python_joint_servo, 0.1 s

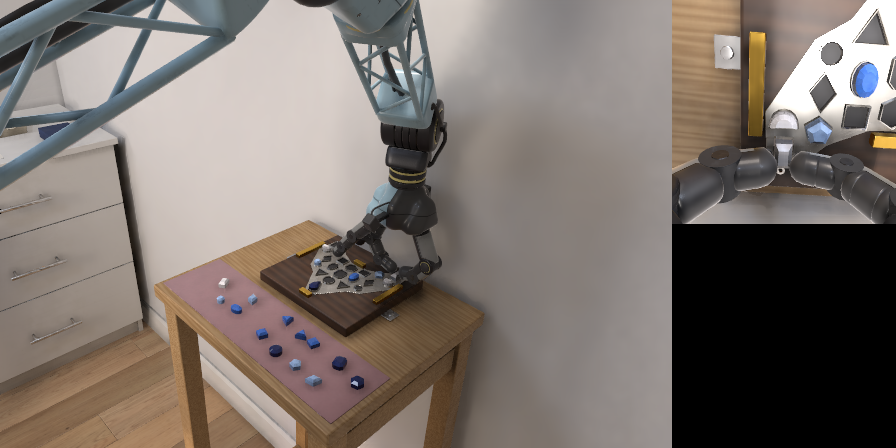R joints 14 60 23 76 -26 49 -68, 870 -10 914, 0 0 -100, 11 99 0, 8, tips 0 -17 158, 30 118 163, 0 14 160, -30 118 163. Torso joints 613. Camera 155 -405 1449, 70 53 -48, 61 -79 3
arm.servo_j([0.241, 1.055, 0.394, 1.321, -0.462, 0.851, -1.182])
arm.gripper.move(0.008)
arm.move_thumb(0.000, -0.017, 0.158)
arm.move_index(0.030, 0.118, 0.163)
arm.move_middle(0.000, 0.014, 0.160)
arm.move_ring(-0.030, 0.118, 0.163)
torso.move(0.613)

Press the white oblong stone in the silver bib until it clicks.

arm.servo_j([0.242, 1.048, 0.395, 1.325, -0.460, 0.855, -1.182])
arm.gripper.move(0.000)
arm.move_thumb(0.000, -0.011, 0.158)
arm.move_index(0.030, 0.124, 0.157)
arm.move_middle(0.000, 0.009, 0.160)
arm.move_ring(-0.030, 0.125, 0.157)
